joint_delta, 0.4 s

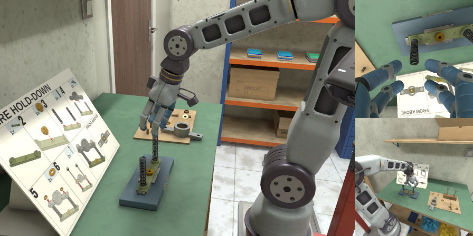R joints 10 -14 129 -2 48 -89, 685 -67 149, 30 -7 -95, 18 98 -2, 33, tips 18 -25 147, 18 24 146, -18 24 146, -18 -24 147. Torso joints 245. Base. Camera 491 690 533, 15 -90 -42, -98 -18 3

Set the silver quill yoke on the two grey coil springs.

R599500473513539508529t500484500i500515500m500515500r500485500 B500500500
